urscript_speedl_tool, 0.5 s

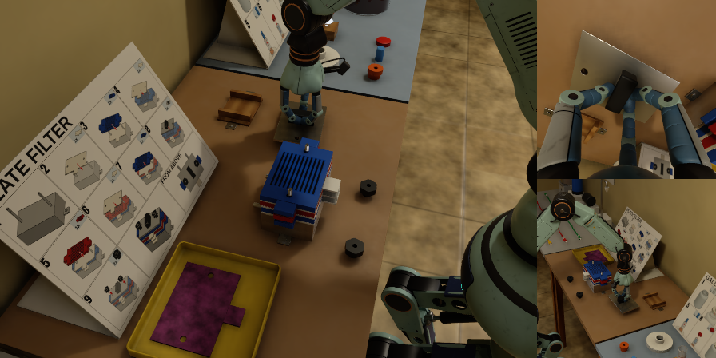R 73 657 824, 0 100 0, -26 0 -96, 15, tips 0 -28 147, 11 6 143, -2 6 145. Camera 707, 0 72 69, 100 0 0

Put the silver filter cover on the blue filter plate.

speedl(in_tool([0.000, 0.001, -0.018, 0.00, 0.00, 0.00]), a=5)
rq_move(255)
set_thumb([0.000, 0.002, -0.003])
set_index([0.002, -0.001, 0.002])
set_middle([-0.004, -0.001, 0.002])
